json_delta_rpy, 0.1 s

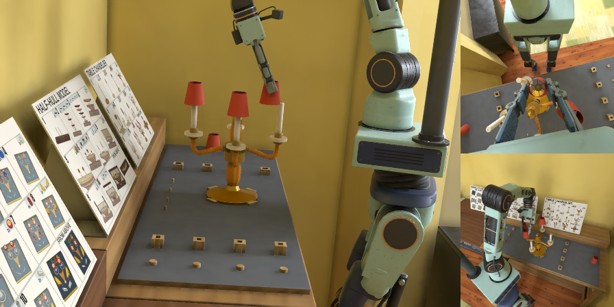R 347 44 1158, -39 -10 -92, -27 96 1, 45. Base. Camera 8 1759 1418, 24 -94 -26, -96 -26 6

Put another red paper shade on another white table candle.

{"arm": {"position": {"x": 2.8, "y": -8.1, "z": -0.1}, "grip": 0.31}}
